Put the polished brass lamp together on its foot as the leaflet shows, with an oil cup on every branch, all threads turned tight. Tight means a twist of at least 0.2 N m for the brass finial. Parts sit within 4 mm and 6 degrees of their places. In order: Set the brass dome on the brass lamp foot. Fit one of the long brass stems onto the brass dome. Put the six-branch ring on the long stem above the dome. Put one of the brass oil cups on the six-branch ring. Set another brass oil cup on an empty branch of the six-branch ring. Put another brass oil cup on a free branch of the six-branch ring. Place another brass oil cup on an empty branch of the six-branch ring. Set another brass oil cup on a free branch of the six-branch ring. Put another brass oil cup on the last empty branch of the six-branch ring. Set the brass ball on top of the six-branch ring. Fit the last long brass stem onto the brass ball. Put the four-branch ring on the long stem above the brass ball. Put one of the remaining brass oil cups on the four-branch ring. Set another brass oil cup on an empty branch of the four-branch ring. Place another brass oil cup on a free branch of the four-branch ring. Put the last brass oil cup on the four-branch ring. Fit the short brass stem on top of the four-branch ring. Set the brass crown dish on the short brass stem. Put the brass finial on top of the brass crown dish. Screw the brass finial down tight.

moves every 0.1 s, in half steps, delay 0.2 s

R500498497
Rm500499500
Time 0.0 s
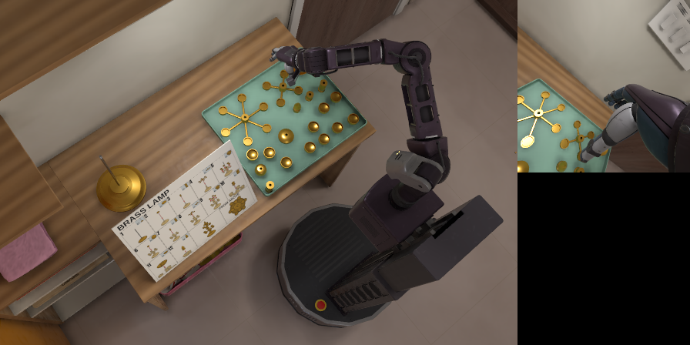C572 R542852453500600500436500577081t513490603i518589604m503590605r489590602l476588586e625806441

Ri498500500m500484499r500491501l500498501
Ri496500500m500463488r500464495l502480506
Ri496500500m501453468r502446473l505455497
Ri497500500m502464463r502456456l506448473
Rm501484473l504467460
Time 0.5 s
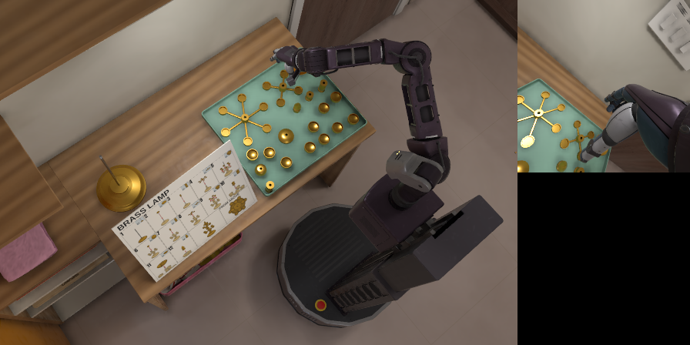C572 R542852453500600500436500577073t513490603i515589604m503562599r489566601l477576590e625806441

Rm501496488l501489468
Rm500499494l500500488
Rm500500496r500501496l500500496
R498500494m500500497r500501496l501501498
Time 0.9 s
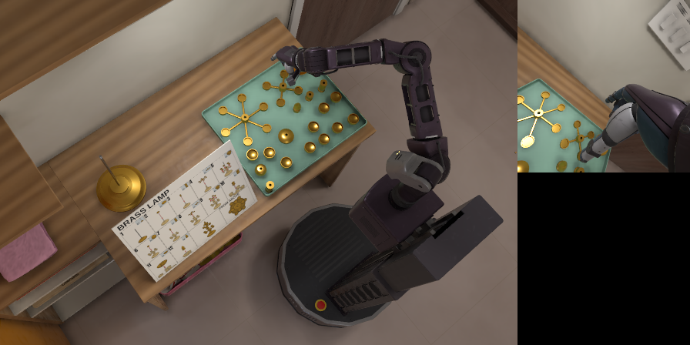C572 R542852453500600500436500577061t513489603i513589604m505537566r491533560l482532553e625806441

R494504489495502504500r500500498l501500498
R491510479486504509500r500500499l500500499
R485516466473508514500e502508506
R479518452462512520500e502510506
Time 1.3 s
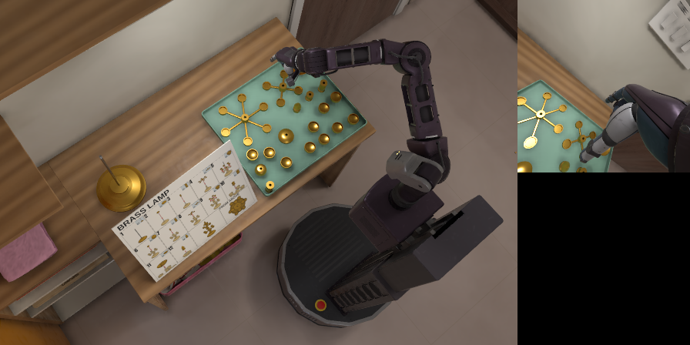C572 R541852452498600497437501578061t513489603i513589604m505537562r491533556l482533550e625806441

R475520441452518523500e502514509
R472518430441524525500e503520510
R470514421429530527500e503524513
R468506416416536527500e506526513
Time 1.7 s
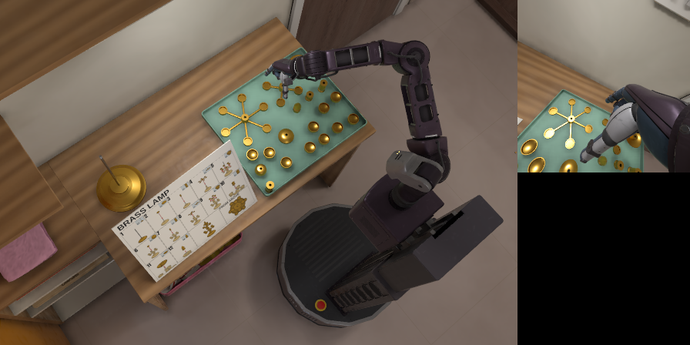C572 R535857439480591464446520582061t513489603i513589604m505537562r491534556l482532550e625810443

R469496414405542526500e507530515
R470484419393548520500e508536517
R471472426382554513500e508536517
R472464440371560506500
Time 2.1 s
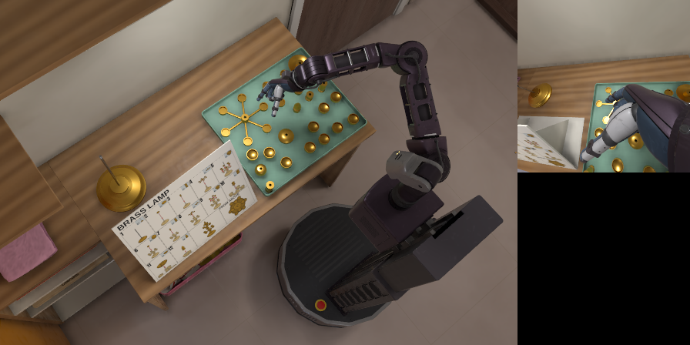C572 R529856422454555430460558571061t513489603i513589604m505537562r491534556l482532550e626814445

R477460459364562497500
R482462478355564489500
R484468500347564483500
R488482517343562475500
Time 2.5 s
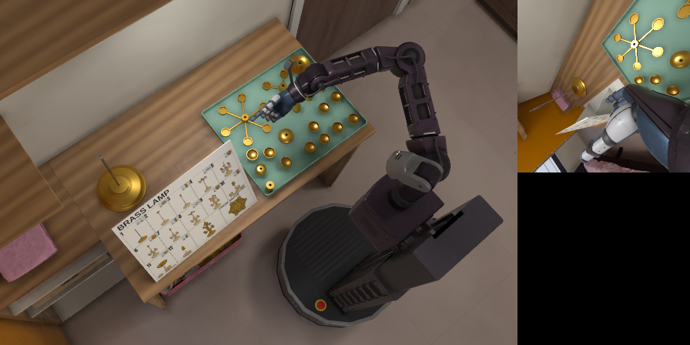C572 R523846412422487439479598506061t513489603i513589604m505537562r491534556l482532550e627822448

R495498532341560472500
R501516543338558469500
R508536548338558469500e519550510
R515554547343556468500e516548507
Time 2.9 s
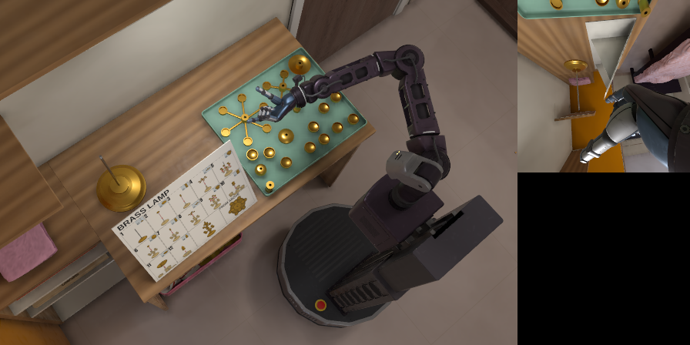C572 R520843419404475510477554419061t513489603i513589604m505537562r491534556l482532550e630830451

R523566538347556470500e521542506
R531576532354556469500e518538503
R537582524361558471500e518536503
R544586516372560472500e520538502
